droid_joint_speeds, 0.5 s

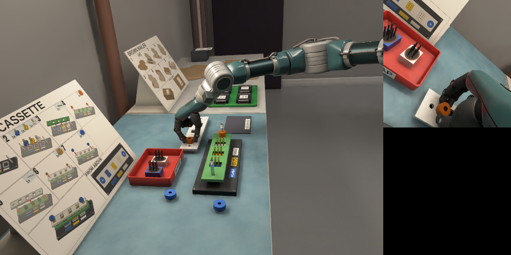R joints 75 47 -78 73 59 -57 36, 704 -278 885, 0 -1 -100, 100 -7 0, 17, tips 15 29 125, 24 61 126, 7 62 126, -10 40 66, -22 39 60. Torso joints 654. Base. Camera 542 588 1325, 16 -90 -42, -99 -13 -9

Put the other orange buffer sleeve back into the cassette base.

[0.00, 0.00, 0.00, 0.01, 0.00, 0.00, 0.00, 1.00, 0.002, 0.025, -0.006, -0.001, 0.000, -0.001, 0.001, -0.014, -0.004, 0.000, 0.000, -0.006, 0.002, 0.000, -0.007, 0.000, 0.000, 0.000, 0.000]
